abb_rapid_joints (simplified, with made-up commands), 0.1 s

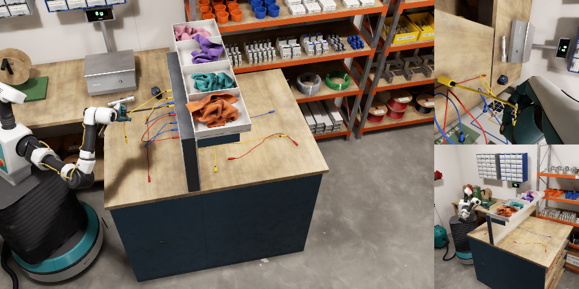R joints 64 93 105 111 -86 -72, 451 -489 277, 69 -31 -65, 27 95 -17, 0, tips 16 42 107, 19 51 108, 6 45 63, -10 43 56, -22 42 51. Torso joints 158. Base. Camera -464 -1761 1691, 53 42 -73, 60 -80 -3
MoveAbsJ [64.1,92.8,104.6,110.9,-86.2,-72.2], v10, fine, tool0;
g_MoveTo 0.0;
Set_thumb [16.4,42.0,107.0];
Set_index [19.5,51.0,108.2];
Set_middle [6.3,45.0,62.7];
Set_ring [-10.1,43.1,56.0];
Set_little [-22.0,41.9,50.9];
Set_torso [158.5];
Set_base [0.0,0.0,0.0];

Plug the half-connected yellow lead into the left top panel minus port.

MoveAbsJ [62.5,94.5,104.6,112.2,-83.9,-73.2], v80, fine, tool0;
Set_thumb [19.5,57.0,97.2];
Set_index [22.2,36.6,98.1];
Set_middle [6.3,44.6,63.1];
Set_ring [-10.0,43.1,55.6];
Set_little [-21.4,41.1,51.2];
Set_base [-0.1,0.1,0.0];
